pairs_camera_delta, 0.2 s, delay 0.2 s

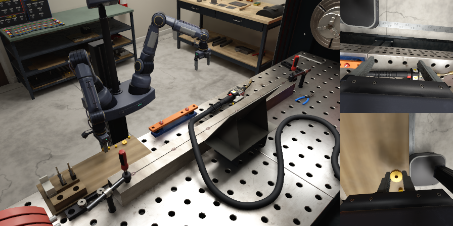R -373 203 1566, 3 81 59, -64 -43 63, 28. L 231 -336 1958, 2 81 59, 77 -39 50, 110. Base. Camera 1988, -2 -81 -59

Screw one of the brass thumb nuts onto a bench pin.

R: position x=+74 y=-54 z=+28 rotation rx=+0.2 ry=-0.1 rz=+0.0 grip=-28 | L: position x=+0 y=+0 z=+0 rotation rx=-0.1 ry=+0.0 rz=+0.1 | base forward=+0 left=+0 turn_left=+0.0
